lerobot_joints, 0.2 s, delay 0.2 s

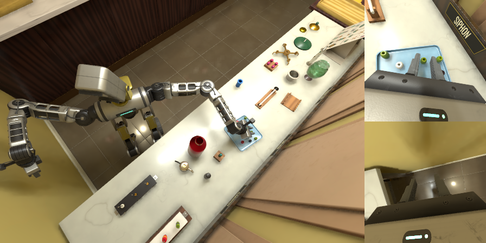R joints 58 122 -36 121 -86 98 78, 236 -529 970, 13 -39 -91, -95 -31 0, 45. L joints 109 71 -116 70 -134 74 84, 484 691 873, 19 77 -62, 97 -24 0, 27. Torso joints 242. Base. Camera 618 96 1905, -33 18 -92, 41 91 4
{"right_j1.pos": 58.1, "right_j2.pos": 122.2, "right_j3.pos": -35.8, "right_j4.pos": 121.2, "right_j5.pos": -85.8, "right_j6.pos": 98.4, "right_j7.pos": 77.6, "right_grip.pos": 41, "left_j1.pos": 108.8, "left_j2.pos": 71.2, "left_j3.pos": -115.5, "left_j4.pos": 70.1, "left_j5.pos": -133.6, "left_j6.pos": 73.9, "left_j7.pos": 83.8, "left_grip.pos": 24, "t1.pos": 242.4, "forward.pos": 0.0, "left.pos": 0.0, "turn_left.pos": 0.0}

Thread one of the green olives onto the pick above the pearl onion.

{"right_j1.pos": 58.1, "right_j2.pos": 122.2, "right_j3.pos": -35.8, "right_j4.pos": 121.2, "right_j5.pos": -85.8, "right_j6.pos": 98.4, "right_j7.pos": 77.6, "right_grip.pos": 41, "left_j1.pos": 106.5, "left_j2.pos": 70.7, "left_j3.pos": -115.8, "left_j4.pos": 67.9, "left_j5.pos": -133.3, "left_j6.pos": 71.2, "left_j7.pos": 84.5, "left_grip.pos": 24, "t1.pos": 242.4, "forward.pos": -0.2, "left.pos": 0.1, "turn_left.pos": 0.0}
